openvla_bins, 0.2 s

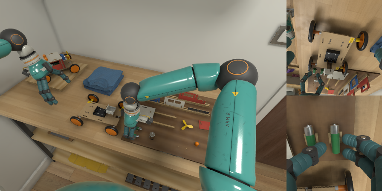R -45 158 660, -3 71 71, -31 67 -68, 22, tips 0 -20 145, 12 19 146, -12 19 146. L -363 -23 657, 32 70 64, 11 -70 71, 120, tips 0 69 145, 12 -68 147, -12 -67 147. Base. Camera 621, 3 -71 -71

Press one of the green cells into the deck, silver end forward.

127 135 135 128 128 128 38 128 128 128 128 128 128 128 128 128 128 128 128 128 128 128 242 128 128 128 128 128 128 128 128 128 128 128 128
